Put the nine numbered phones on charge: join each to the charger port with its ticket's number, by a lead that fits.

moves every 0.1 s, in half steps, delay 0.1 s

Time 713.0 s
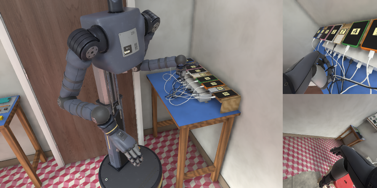C533 R476661387500600500587500451096t515488623i521606624m504606625r487607622l472604602e398629450 L567668558499600499472498404000t517463606i519446608m507455563r490457556l478458551e483632555

L498500520500496500500
L493500541500492500500
L488500563500488500500
L487500575502486500500
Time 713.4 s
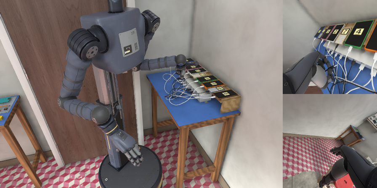C533 R477661387500600500587500451096t515488623i521606624m504606625r487607622l472604602e398629450 L567668562499600499475498403000t517463606i519446608m507455563r490457556l478458551e483631556

L486500581502484500500
L489500579502484498500e492488525
L488500581502484498500
L486498581502484500500
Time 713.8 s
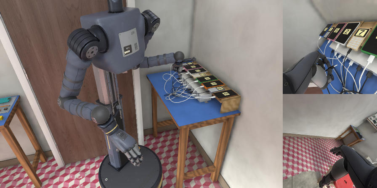C533 R476661387500600500587500451096t515488623i521606624m504606625r487607622l472604602e398629450 L564668580500600500487500401000t517463606i519446608m507455563r490457556l478458551e480628562

L486498581502484500500
L486500581502484500500
L488502581502484500500
L490504582504484499500e507490526
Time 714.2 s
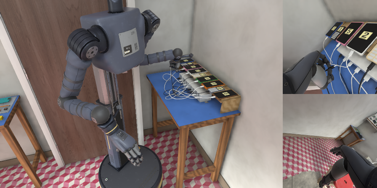C533 R476661387500600500587500451096t515488623i521606624m504606625r487607622l472604602e398629449 L561668598499600500499500400000t517463606i519446608m507455563r490457556l478458551e480627566

L491510580504484499500
L491512580502484500500
L492518580502484500500
L497520579502484500500
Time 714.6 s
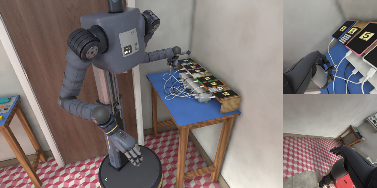C533 R476661387500600500587500451096t515488623i521606624m504606625r487607622l472604602e398629449 L559670615499600502511502401000t517463606i519446608m507455563r490457556l478458551e483625570

L506524573502486500500
L516524567502486498500
L525520553502488498500e546498523
L533514538502492500500
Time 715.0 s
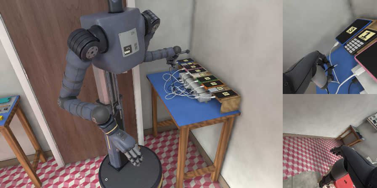C533 R476661387500600500587500451096t515488623i521606624m504606625r487607622l472604602e398629449 L561675630499600502522502402000t517463606i519446608m507455563r490457556l478458551e492625575

L532510523
L524506511
L513502505502500500500
L508500502
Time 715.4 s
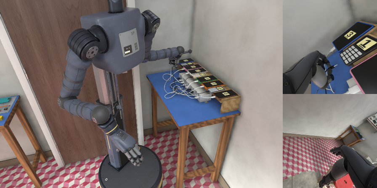C533 R477661387500600500587500451096t515488623i521606624m504606625r487607622l472604602e398629449 L566677634499600503524503403000t517463606i519446608m507455563r490457556l478458551e498625577

hold
hold
hold
hold
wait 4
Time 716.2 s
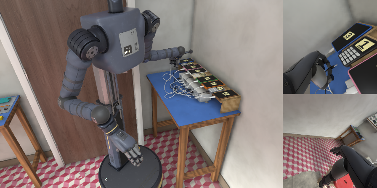C533 R476661387500600500587500451096t515488623i521606624m504606625r487607622l472604602e398629449 L567677635499600504524504403000t517463606i519446608m507455563r490457556l478458551e499625577

L507500504502496492500
L515500505503494486500
L518500504503494486500
L516498503502496492500
L512498503501498496500
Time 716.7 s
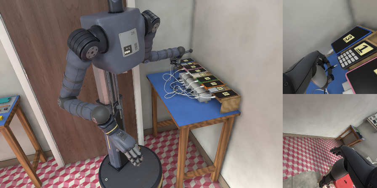C533 R476661387500600500587500451096t515488623i521606624m504606625r487607622l472604602e398629449 L570677635506600505528503404000t517463606i519446608m507455563r490457556l478458551e500626576

L512498503
L510500502
L510500502
L508500502500496500500
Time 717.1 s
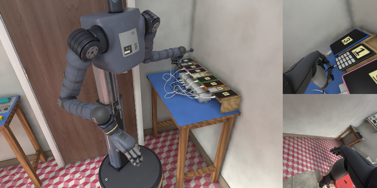C533 R476661387500600500587500451096t515488623i521606624m504606625r487607622l472604602e398629449 L572677636507600506529503404000t517463606i519446608m507455563r490457556l478458551e502626576

L510500502500492500500
hold
hold
hold
